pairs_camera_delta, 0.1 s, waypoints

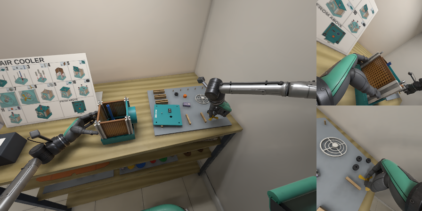R 287 49 652, -9 72 69, 94 -16 30, 2, tips 15 34 125, 16 56 126, 6 45 63, -10 41 57, -22 42 52. L -280 76 576, 98 -15 17, 22 69 -69, 96, tips 15 13 122, 21 -107 124, 4 -108 124, -13 -108 121, -28 -105 102. Base. Head -14 41. Camera 548, 1 -71 -70

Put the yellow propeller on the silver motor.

R: position x=-100 y=-20 z=-28 rotation rx=-6.2 ry=-15.2 rz=+18.7 grip=-2 thumb thumb_x=+1 thumb_y=+10 thumb_z=-3 index index_x=+2 index_y=-10 index_z=-3 middle middle_x=+0 middle_y=+0 middle_z=+0 ring ring_x=+0 ring_y=+2 ring_z=-1 little little_x=+1 little_y=-1 little_z=+1 | L: position x=+0 y=+0 z=+0 rotation rx=+0.3 ry=-0.3 rz=+0.4 thumb thumb_x=+0 thumb_y=+0 thumb_z=+0 index index_x=+0 index_y=+0 index_z=+0 middle middle_x=+0 middle_y=-1 middle_z=+0 ring ring_x=+0 ring_y=+0 ring_z=+1 little little_x=+0 little_y=+0 little_z=+0 | base forward=+1 left=+0 turn_left=+0.0 | head pan=+1.0 tilt=-0.2
